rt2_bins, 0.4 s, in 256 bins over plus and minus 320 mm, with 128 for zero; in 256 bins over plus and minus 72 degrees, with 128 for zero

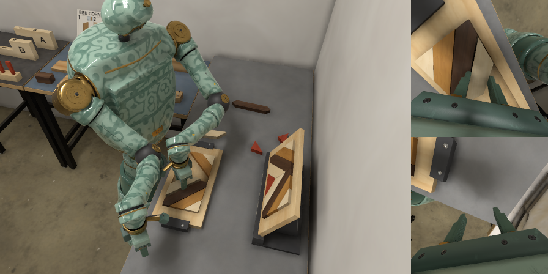R 426 -363 95, -1 0 -100, 89 -45 -1, 60. L 338 -79 46, -1 0 -100, -93 36 1, 38. Base. Camera 867 -592 1063, -43 54 -72, 78 62 0

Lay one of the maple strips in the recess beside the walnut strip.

0 128 128 128 128 128 128 115 128 126 127 128 128 128 180 128 128 128
